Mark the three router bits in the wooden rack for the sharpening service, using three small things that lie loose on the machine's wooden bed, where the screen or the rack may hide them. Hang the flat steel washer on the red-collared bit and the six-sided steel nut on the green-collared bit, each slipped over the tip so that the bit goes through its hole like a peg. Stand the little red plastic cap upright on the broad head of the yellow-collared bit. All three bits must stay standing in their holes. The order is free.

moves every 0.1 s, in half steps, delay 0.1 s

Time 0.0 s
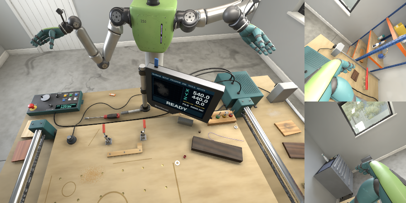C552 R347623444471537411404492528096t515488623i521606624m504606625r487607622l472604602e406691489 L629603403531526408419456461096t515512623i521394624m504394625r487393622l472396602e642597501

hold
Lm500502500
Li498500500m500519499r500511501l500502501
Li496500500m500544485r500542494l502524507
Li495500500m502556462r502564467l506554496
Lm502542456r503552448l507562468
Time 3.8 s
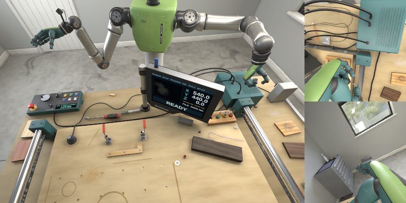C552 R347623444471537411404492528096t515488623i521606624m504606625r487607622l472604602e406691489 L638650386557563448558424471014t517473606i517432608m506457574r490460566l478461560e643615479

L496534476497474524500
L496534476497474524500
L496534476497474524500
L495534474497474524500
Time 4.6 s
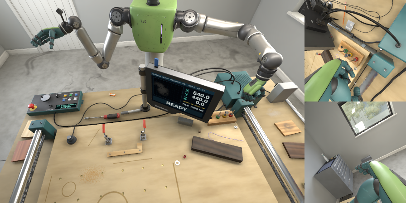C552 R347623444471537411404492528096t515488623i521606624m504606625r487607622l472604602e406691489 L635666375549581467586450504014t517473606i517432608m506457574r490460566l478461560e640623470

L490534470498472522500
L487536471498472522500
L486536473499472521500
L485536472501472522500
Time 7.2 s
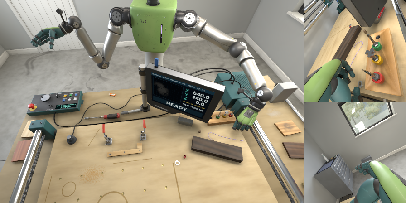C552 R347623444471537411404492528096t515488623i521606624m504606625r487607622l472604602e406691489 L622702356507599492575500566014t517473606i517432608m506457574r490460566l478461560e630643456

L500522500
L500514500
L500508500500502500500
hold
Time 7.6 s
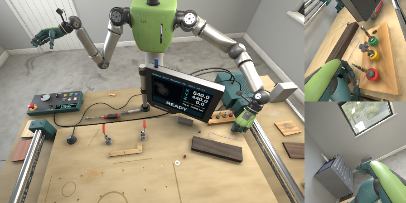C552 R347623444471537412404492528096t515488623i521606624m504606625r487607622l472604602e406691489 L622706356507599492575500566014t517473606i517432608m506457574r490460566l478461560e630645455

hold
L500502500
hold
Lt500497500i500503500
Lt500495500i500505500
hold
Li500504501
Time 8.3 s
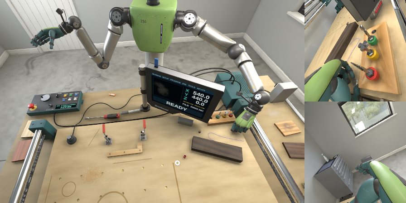C552 R347623444471537411404492528096t515488623i521606624m504606625r487607622l472604602e406691489 L622706356507599492575500566009t517470607i518436607m506457574r490460566l478461560e629645455

Li500504501
Lt500499500i500504501
Lt501498500i501505500
Lt500500499i500501499
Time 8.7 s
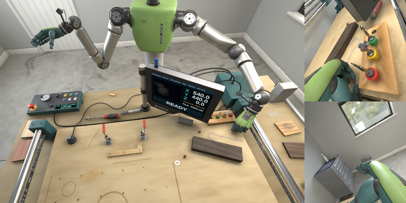C552 R347623444471537411404492528096t515488623i521606624m504606625r487607622l472604602e406691489 L622706356507599492575500566006t517469607i518439608m506457574r490460566l478461560e629645455

Lt501498498i501503498m500500498r500500498l501500498
Lm500500497r500500497l501500497
L500502500t501496499i501504499m500500497
Lt500497499m500500497r500500497l501500497
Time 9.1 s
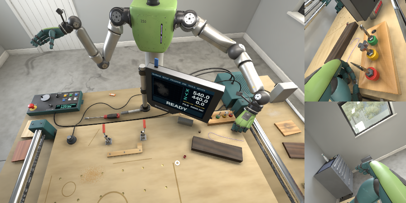C552 R347623444471537411404492528096t515488623i521606624m504606625r487607622l472604602e406691489 L622706356507599492575500566004t518468606i519440607m506457572r490460564l479461558e629645455

Li500504499m500500497r500500497
L500504500m500500497l500500498
Lm500500497r500500497l500500498
hold
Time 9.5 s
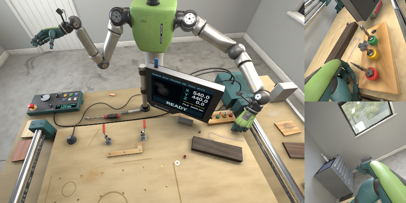C552 R347623444471537411404492528096t515488623i521606624m504606625r487607622l472604602e406691489 L622706356507599492575500566004t518468606i518440607m506457568r490460561l479461555e629645455

Lm500500497r500499498l500499498
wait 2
L500502500m500499499r500499499l500499499
L500498500
L500492500
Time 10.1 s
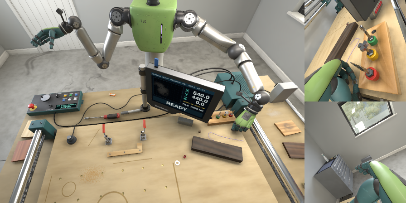C552 R347623444471537412404492528096t515488623i521606624m504606625r487607622l472604602e406691489 L622706356507599492575500566005t518467606i518440608m506456565r490459558l478459552e630645455

L500482500
L496470500498498499500
L488458497
L473448497500496500500
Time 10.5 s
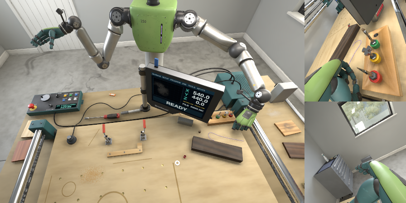C552 R347623444471537411404492528096t515488623i521606624m504606625r487607622l472604602e406691489 L620700356507599492575500566005t518467606i518440608m506456565r490458558l478459552e631642456

L460442501499492502500
L445440508499490502500
L437442517500488500500
L436448531500486500500
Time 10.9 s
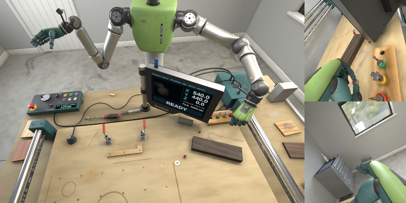C552 R347623444471537412404492528096t515488623i521606624m504606625r487607622l472604602e406691489 L609687358508599492570501571005t518467606i518440608m506456565r490458558l478459552e635636460

L441454541500486500500
L451468545502486501500
L460482541502488501500
L474496531502492501500
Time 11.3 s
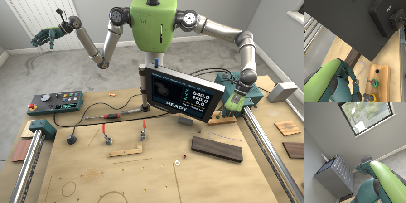C552 R347623444471537412404492528096t515488623i521606624m504606625r487607622l472604602e406691489 L598680367509599493562500578005t518467606i518440608m506456565r490458558l478459552e639629467

L486504519502496501500
L493508507
L499510502
hold
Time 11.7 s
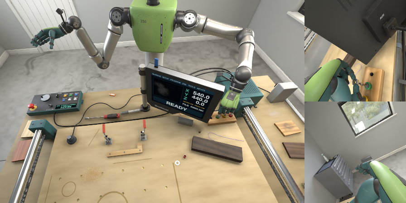C552 R347623444471537412404492528096t515488623i521606624m504606625r487607622l472604602e406691489 L596681370508599494561500579005t518467606i518440608m506456565r490458558l478459552e640628468

hold
hold
L500502500
hold
L500506500
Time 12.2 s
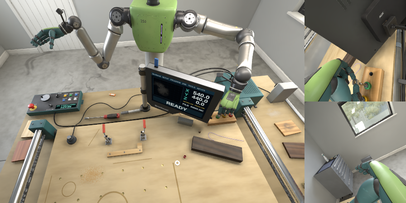C552 R347623444471537412404492528096t515488623i521606624m504606625r487607622l472604602e406691489 L596682370508599494561500579005t518467606i518440608m506456565r490458558l478459552e639628468

L500508500498498499500
L500510500
L500512500
L500516500
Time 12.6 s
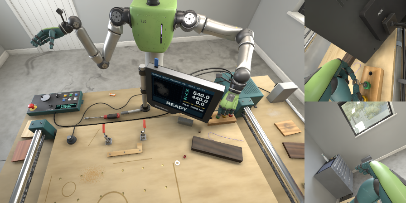C552 R347623444471537411404492528096t515488623i521606624m504606625r487607622l472604602e406691489 L596684370509599493560500580005t518467606i518440608m506456565r490458558l478459552e640628469

L500518500
L500522500
L500526500
L502524501
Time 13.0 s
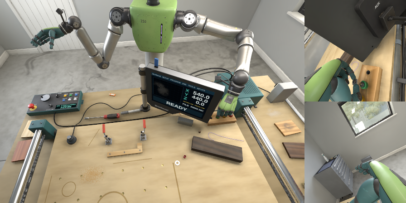C552 R347623444471537412404492528096t515488623i521606624m504606625r487607622l472604602e406691489 L596689370509599493560500580005t518467606i518440608m506456565r490458558l478459552e639630468

L502520501
L500516500
L500514500
L500508500
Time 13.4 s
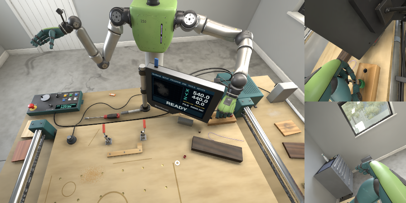C552 R347623444471537412404492528096t515488623i521606624m504606625r487607622l472604602e406691489 L597693370509599493560500580005t518467606i518440608m506456565r490458558l478459552e639631468

L500504500
hold
hold
hold
E491502
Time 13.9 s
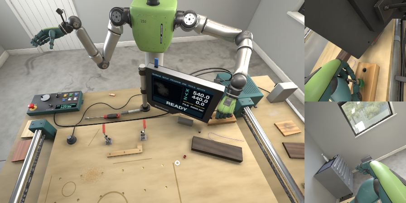C552 R347623444471537411404492528096t515488623i521606624m504606625r487607622l472604602e406691489 L597693370509599493560500580005t518467606i518440608m506456565r490458558l478459552e639631468

E467506
E436512
E408518
E398520
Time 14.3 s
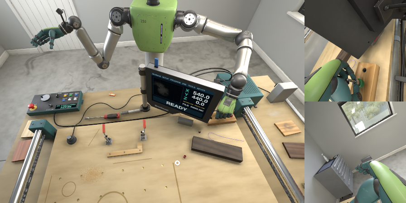C552 R347623444471537412404492528096t515488623i521606624m504606625r487607622l472604602e406691489 L597693370509599493560500580005t518467606i518440608m506456565r490458558l478459552e639631468

E408518
E437512
hold
hold
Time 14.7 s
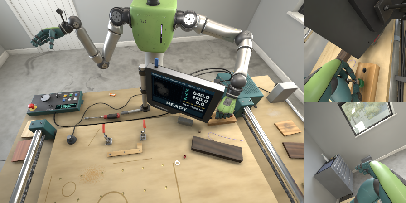C552 R347623444471537412404492528096t515488623i521606624m504606625r487607622l472604602e406691489 L597693370509599493560500580005t518467606i518440608m506456565r490458558l478459552e639631468

hold
hold
hold
hold
R504504496502498502500t500501501i500499501m500498500r500498500l500499501 Lt499498499r500499499
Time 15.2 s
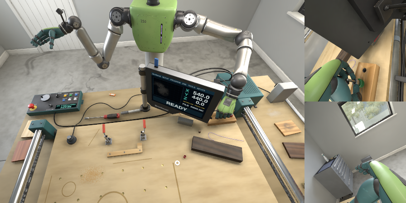C552 R347623444471537412404492528096t515488623i521606624m504606625r487607622l472604602e406691489 L597693370509599493560500580005t518467606i518440608m506456565r490458558l478459552e639631468

R510510492504494504500t500507501i500493501m500493500r500493500l500495503 Lt499499499i500502499
R518516488508490506500t500511501i500488501m500488500r500488500l500492504 L500494500t500501500i500499500r500501500
R524522482512486508500t500515501i500486501m500488500r500488500l500492504 L500488500r500501501
R532532474516480512500t500513500i500488500m500488500r500488500l501492504 L500478500t501502501i500498500
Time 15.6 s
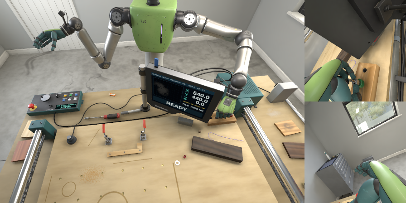C552 R351626441476541412403486521080t515499624i521594626m504595625r488595622l472597606e408693492 L596692370509599493560500580006t517468606i518439608m506456565r490459558l478459552e639631468

R540538468518476514500t500512500i500489500m500488500r500488500l501493503 L500470500t501503500i500498500
R542540468518476514500t500506500i500490500m500488500r500488500l501490502 L500460498t500505501i499495500
R542542468520476514500t500507500i500496500m500495500r500495500l500492501 L500454496t499503500m500501505r500500503l500501502
R544542466520474514500t500505500i500496500m500495500r500496500l500496500 L500448488500502502500m500501507r500500504l501503503
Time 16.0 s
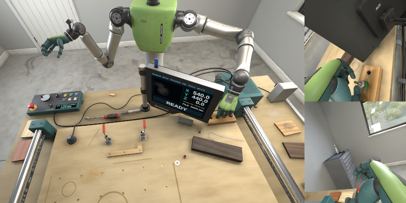C552 R360635434486551415403474500057t515510624i521581626m504582625r488582622l473585609e412697501 L596684369509599493560500580012t518473607i517434608m506456565r490459559l478459553e639629468

R544542464520474516500r500498500l499497500e504508546 L498444480500506504500t500500499m500501507r500501503l501501505
R544542464520474516500t500504500i500496500 L496436466498508508500m500500505r500500502
R544542466520474514500t500501500i500499500 L494426458498510510500r500500502l500500503
R544540464520474514500l500499500 L492420454498510510500
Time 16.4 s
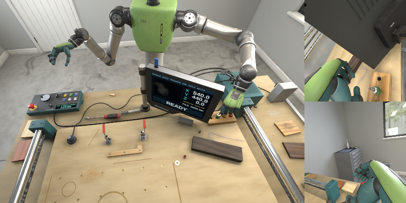C552 R370645427496563422409465477049t515515624i521579626m504580625r488580622l472582609e413698510 L596670363503600492565504576012t517473606i517433608m506457573r490459563l479461557e637631463

R542540464520476514500 L488420454496512510500m500500501r500500502l500500502
R542542466520476514500 L484416456496512512500r499500502
R544540466520474514500 L480410458496514512500
R544540464520474514500 L474408464496514510500
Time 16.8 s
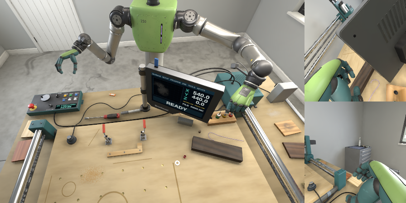C552 R380655419502574433420461455050t515515624i521579626m504580625r488580622l472582609e411698514 L592651353494599489571512569012t517473606i517433608m506457574r490459565l479461559e630633451

R544542464520474514500 L468406470494514510500r500501501
R544542464520476516500 L462410478494514508500
R546542464518476516500 L456412484494514508500
R546540464518474514500 L450418490494514510500
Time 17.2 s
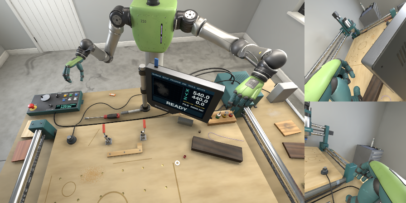C552 R390665412503583445435460436050t515515624i521579626m504580625r488580622l472582609e407696515 L584631348486598486577520561012t517473606i517433608m506457574r490460566l479461559e622629439

R546540464520474514500 L442424496494514510500
R544542464520474514500 L432434504492514510500
R544540464520476514500 L424446510494514510500
R546540466520476514500 L416460516494514510500
